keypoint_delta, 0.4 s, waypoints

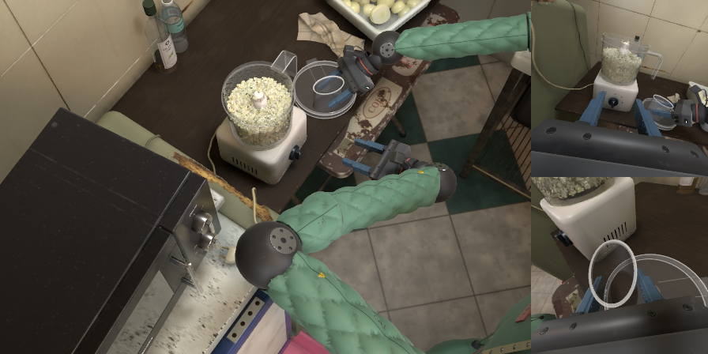R 100 1568 991, -76 57 -31, -38 0 93, 54. L 145 1405 725, -82 26 51, 53 0 85, 50. Camera 1632, -4 90 43, 100 5 0

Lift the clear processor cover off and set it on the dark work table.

R501499501496500510503500492 L500500500501500500501500501
